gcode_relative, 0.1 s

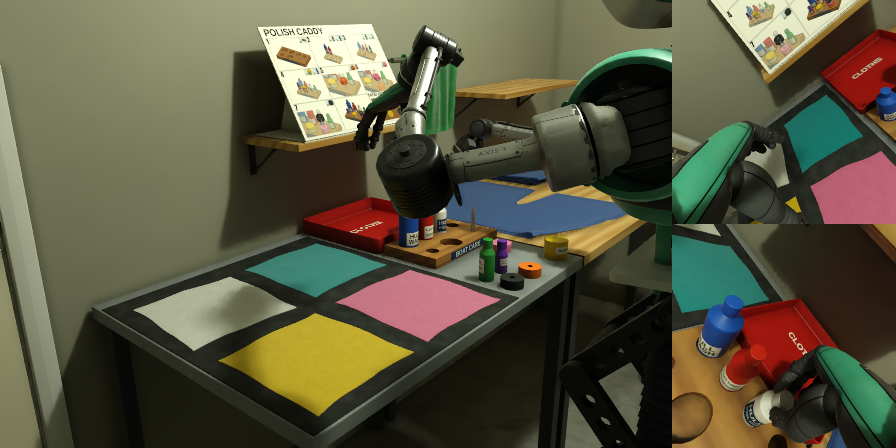R 656 -292 915, 0 0 -100, 91 41 0, 15, tips 14 30 124, 21 60 126, 4 61 126, -12 54 122, -27 56 110. L 522 85 1136, 0 0 -100, -100 0 0, 96, tips 15 12 123, 21 -106 124, 4 -106 125, -13 -107 122, -28 -104 102. Base. Camera -217 1057 1365, 65 -70 -30, -74 -67 -3

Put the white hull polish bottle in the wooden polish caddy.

T1 G91 G1 X0.0 Y0.0 Z0.0 A0.0 B0.0 C0.0 S1.4
T1 M100 (thumb) -0.9 -6.6 2.0
T1 M100 (index) 0.5 4.5 1.5
T1 M100 (middle) -0.4 3.0 1.0
